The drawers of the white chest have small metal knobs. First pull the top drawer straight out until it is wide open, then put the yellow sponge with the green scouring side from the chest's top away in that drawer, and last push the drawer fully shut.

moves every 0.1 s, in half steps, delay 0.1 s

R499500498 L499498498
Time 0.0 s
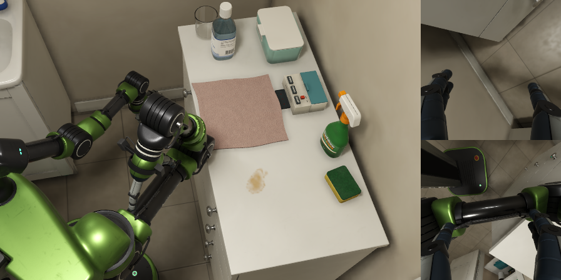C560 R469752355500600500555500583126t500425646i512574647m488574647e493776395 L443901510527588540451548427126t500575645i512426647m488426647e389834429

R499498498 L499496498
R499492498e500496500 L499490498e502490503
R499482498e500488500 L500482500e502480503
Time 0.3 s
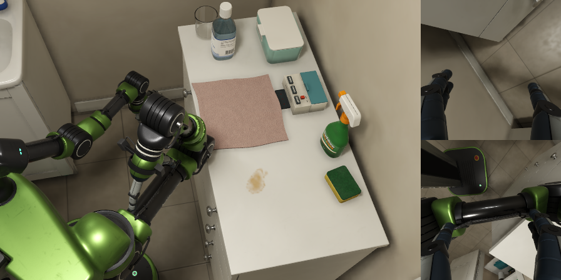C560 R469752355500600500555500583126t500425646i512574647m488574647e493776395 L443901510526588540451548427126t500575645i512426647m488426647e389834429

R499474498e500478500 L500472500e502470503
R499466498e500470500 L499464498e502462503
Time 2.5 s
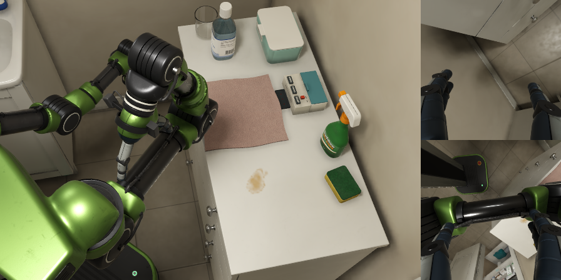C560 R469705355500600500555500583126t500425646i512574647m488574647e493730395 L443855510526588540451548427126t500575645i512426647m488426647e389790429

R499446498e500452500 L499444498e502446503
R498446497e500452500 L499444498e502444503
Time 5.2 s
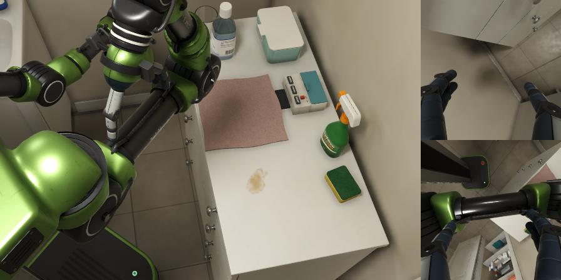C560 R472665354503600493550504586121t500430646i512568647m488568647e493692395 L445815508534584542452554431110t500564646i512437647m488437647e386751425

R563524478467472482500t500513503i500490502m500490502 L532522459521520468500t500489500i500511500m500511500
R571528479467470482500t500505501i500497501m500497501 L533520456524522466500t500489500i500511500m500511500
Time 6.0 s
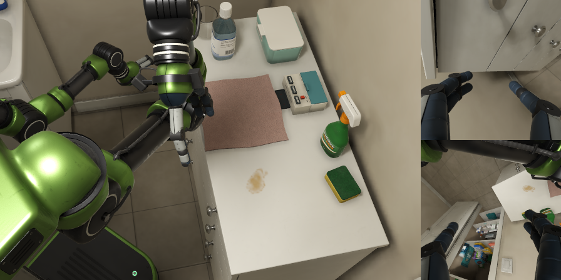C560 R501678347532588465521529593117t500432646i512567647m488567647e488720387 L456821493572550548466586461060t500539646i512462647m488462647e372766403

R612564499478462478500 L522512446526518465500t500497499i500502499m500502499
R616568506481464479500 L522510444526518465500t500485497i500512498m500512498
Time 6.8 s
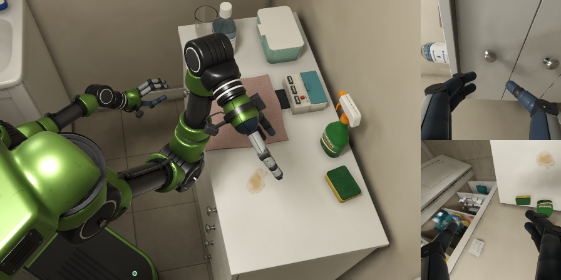C560 R540704352560575470493542590118t500432646i512567647m488567647e485750361 L466822473591505541497600495051t500535645i512467647m488467647e364771389

R600594522512480500500 L517498481511504491500
R598596523515482503500
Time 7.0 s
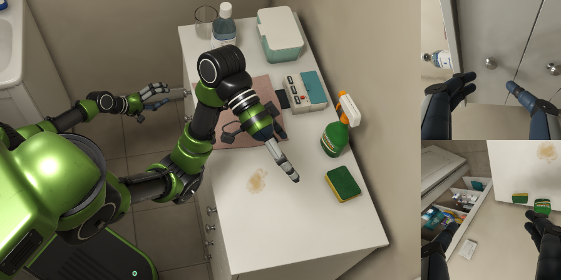C560 R549712354561575475487540591118t500432646i512567647m488567647e484753356 L467822471592501540500600499051t500535645i512467647m488467647e364771389

R596598524516484505500
R594598525519486505500
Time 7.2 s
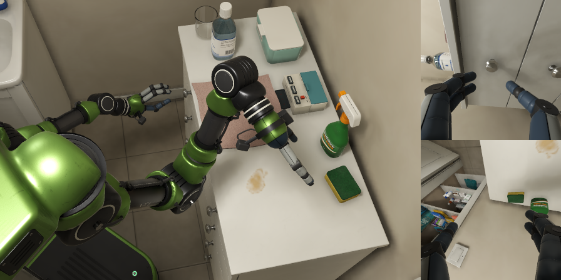C560 R557720357561577481482536592118t500432646i512567647m488567647e485755351 L468822471592500539500600500051t500535645i512467647m488467647e364771389

R595596527521486509500
R595596527524486510500
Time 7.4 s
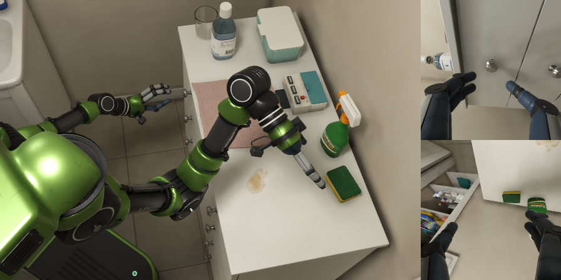C560 R565729359560579488478530593118t500432646i512567647m488567647e485756348 L468822471592500539500600500051t500535645i512467647m488467647e364771389

R596596531526486510500
R595596534526486510500
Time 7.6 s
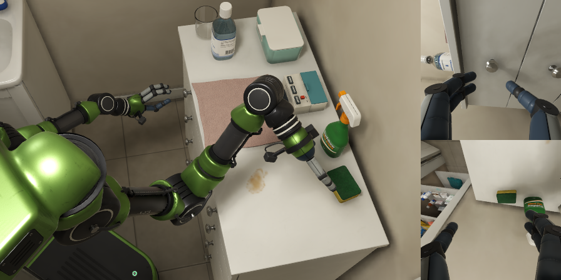C560 R573737362557582496474523594118t500432646i512567647m488567647e487756345 L468822471592500539500600500051t500535645i512467647m488467647e364771389

R591596539526484510500
R586598539526486510500
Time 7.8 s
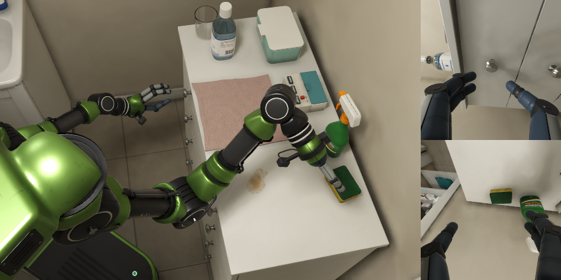C560 R581746366554584504469515594118t500432646i512567647m488567647e489756343 L468822471592500539500600500051t500535645i512467647m488467647e364771389

R579602538525486509500
R571604536522490506500
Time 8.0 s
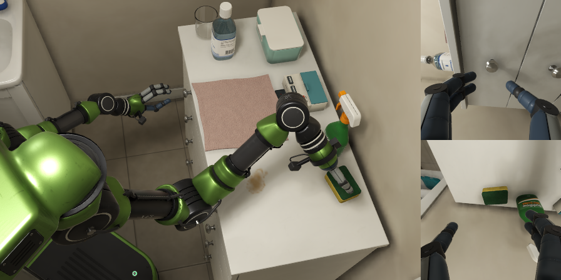C560 R589755369551585513465507593118t500432646i512567647m488567647e491755342 L468822471592500539500600500051t500535645i512467647m488467647e364771389

R552590528515492503500
R533570518
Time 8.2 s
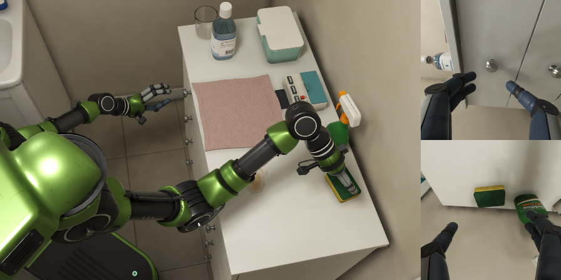C560 R594764372549585518463502593118t500432646i512567647m488567647e492755341 L468822471592500539500600500051t500535645i512467647m488467647e364771389

R514540508504498500500
hold
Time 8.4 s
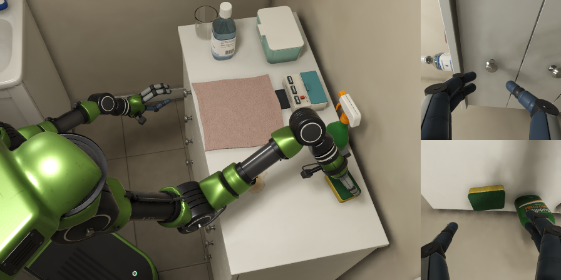C560 R596768373549585520462500592118t500432646i512567647m488567647e492755340 L468822471592500539500600500051t500535645i512467647m488467647e364771389

R500502500
hold
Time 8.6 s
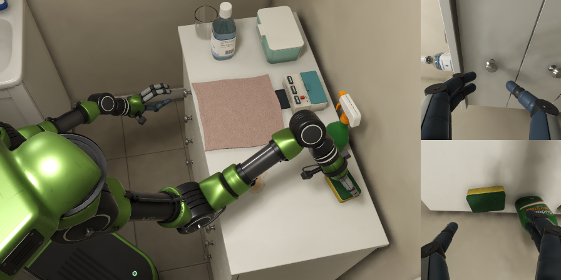C560 R596769373549585520462500592118t500432646i512567647m488567647e492755340 L468822471592500539500600500051t500535645i512467647m488467647e364771389

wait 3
R497494499 L497496499
R495494498
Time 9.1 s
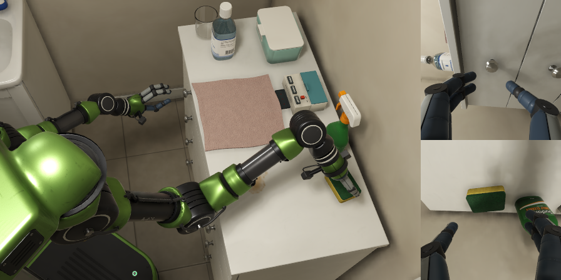C560 R596769373549585520462500592118t500432646i512567647m488567647e492755340 L468822471592500539500600500051t500535645i512467647m488467647e364771389

hold
hold
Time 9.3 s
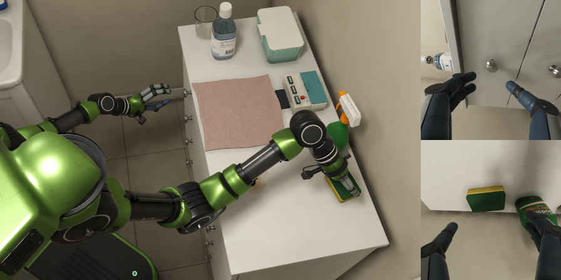C560 R596769373549585520462500592118t500432646i512567647m488567647e492755340 L468822471592500539500600500051t500535645i512467647m488467647e364771389

L497498499
hold
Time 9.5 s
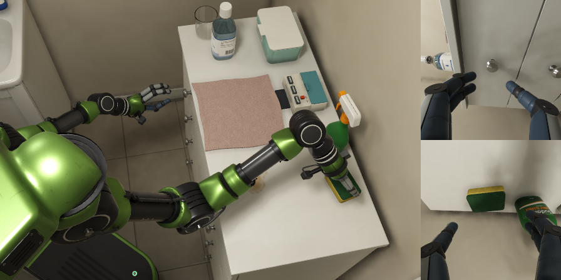C560 R596769373549585520462500592118t500432646i512567647m488567647e492755340 L468822471592500539500600500051t500535645i512467647m488467647e364771389

hold
L520500503
L541500504
L561502507500502500500
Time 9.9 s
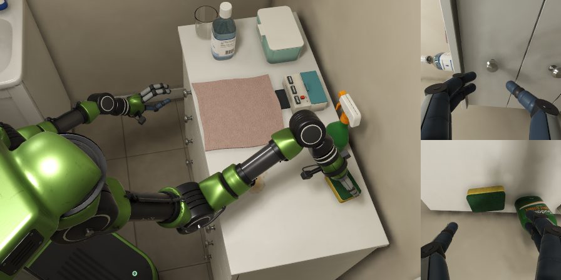C560 R596768373549585520462500592118t500432646i512567647m488567647e492755340 L469822471592500539500600500051t500535645i512467647m488467647e366770390

L565504505
L558502506
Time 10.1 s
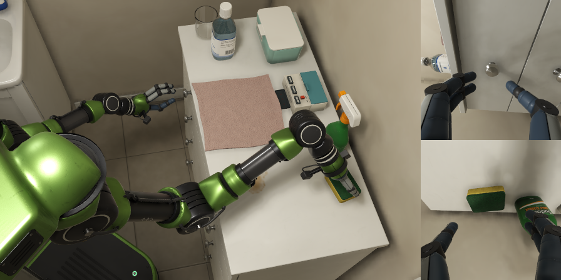C560 R596769373549585520462500592118t500432646i512567647m488567647e492755340 L475822472592500539500600500051t500535645i512467647m488467647e370769394

L549502505
R497496499 L535500505
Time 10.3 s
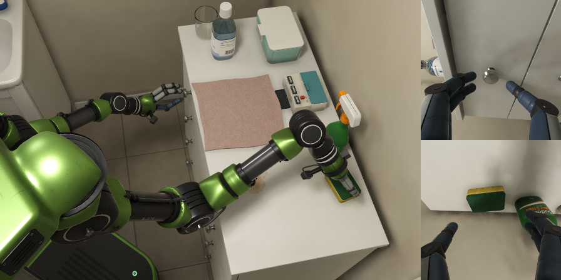C560 R596769373549585520462500592118t500432646i512567647m488567647e492755340 L480823473592500539500600500051t500535645i512467647m488467647e374767396

L526498506
L514498504
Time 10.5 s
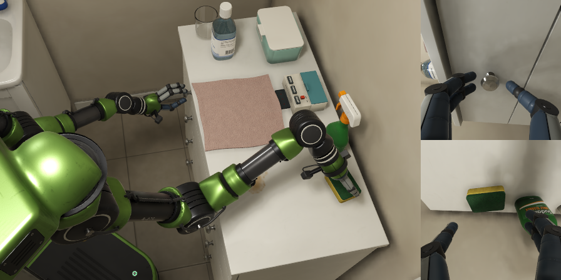C560 R596769373549585520462500592118t500432646i512567647m488567647e492755340 L483823473592500539500600500051t500535645i512467647m488467647e376767398

hold
hold
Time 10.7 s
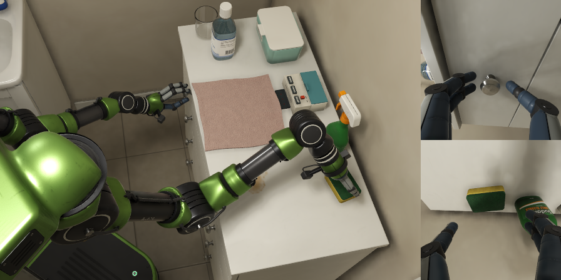C560 R596769373549585520462500592118t500432646i512567647m488567647e492755340 L485823473592500539500600500051t500535645i512467647m488467647e377766399

Lt500496500i500504500m500504500
Lt500488500i500512500m500512500
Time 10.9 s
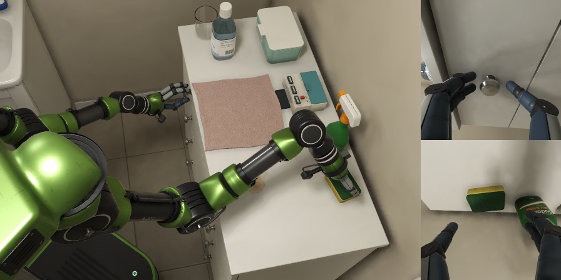C560 R596769373549585520462500592118t500432646i512567647m488567647e492755340 L485823473592500539500600500051t500535645i512467647m488467647e377766399

Li500512500m500512500
Lt500488500i500512500m500512500
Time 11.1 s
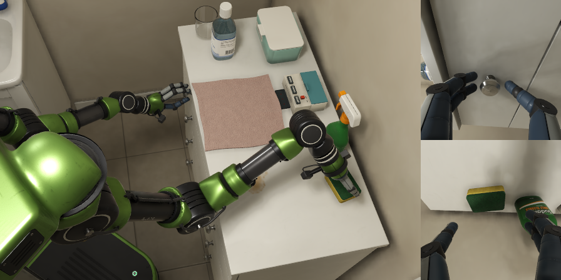C560 R596768373549585520462500592118t500432646i512567647m488567647e492755340 L485823473592500539500600500037t500528645i512473647m488473647e377766399

Lt500497500i500501500m500501500
Lt500493498i500505498m500506498
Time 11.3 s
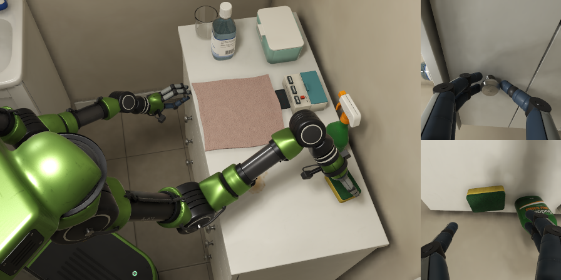C560 R596768373549585520462500592118t500432646i512567647m488567647e492755340 L485823473592500539500600500028t500523646i512480647m488477647e377766399

Lt500484493i500511495m500515494
Lt500475488i500519492m500522491
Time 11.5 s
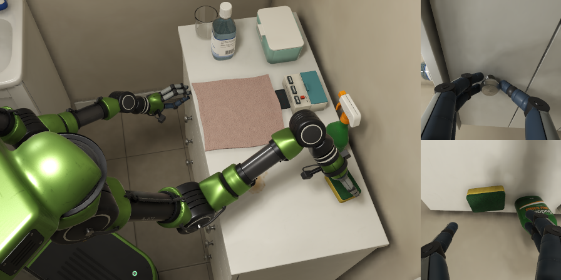C560 R596769373549585520462500592118t500432646i512567647m488567647e492755340 L485823474592500539500600500025t500522645i512481646m488478647e377766399

Lt500479491i500515495m500519493
Lt500477490i500516494m500522492
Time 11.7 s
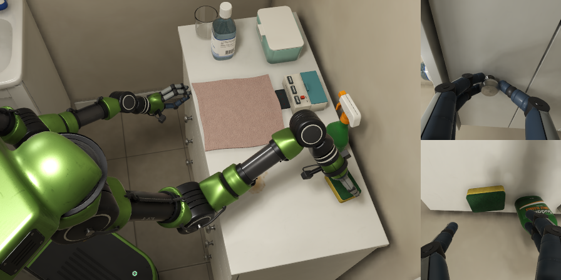C560 R596769373549585520462500592118t500432646i512567647m488567647e492755340 L485823474592500539500600500023t500521644i512482645m488478646e377766399

Lt500475488i500518493m500524491
Lt500472486i500520492m500526489
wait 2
L489496497m500525490
L478496494
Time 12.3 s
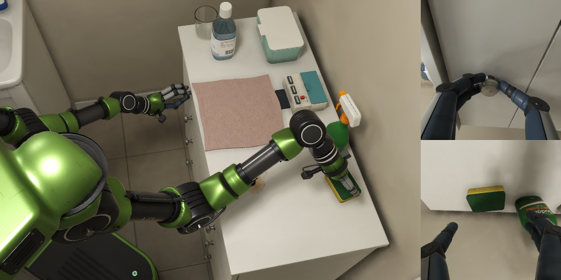C560 R596769373549585520462500592118t500432646i512567647m488567647e492755340 L485823474592500539500600500023t500520644i512483645m488478646e377766399

L453498490
R496496497 L422498484
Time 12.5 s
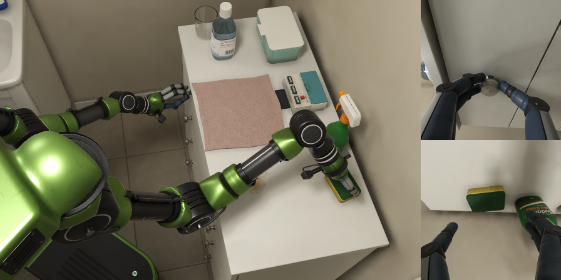C560 R596769373549585520462500592118t500432646i512567647m488567647e492755340 L484823473592500539500600500023t500521644i512483645m488478646e376767397

L394498479
L378498475
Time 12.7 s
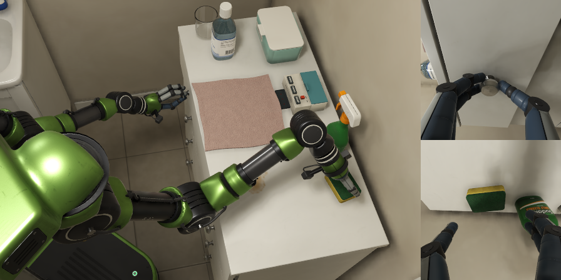C560 R596769373549585520462500592118t500432646i512567647m488567647e492755340 L479823472592500538500600500023t500520644i512483645m488478646e370769393

L375498474
L379498476
